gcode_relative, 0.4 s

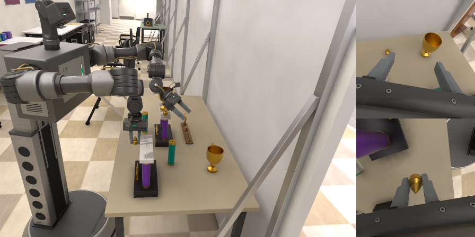R 421 0 116, 0 1 -100, -99 -17 0, 25. L 655 121 244, 80 -19 -57, -23 -97 0, 80. Base. Camera 720 -1021 786, -8 89 -45, 99 12 7

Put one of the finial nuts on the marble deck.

T1 G91 G1 X8.6 Y-17.8 Z85.7 A-0.2 B0.0 C9.2 S19.4
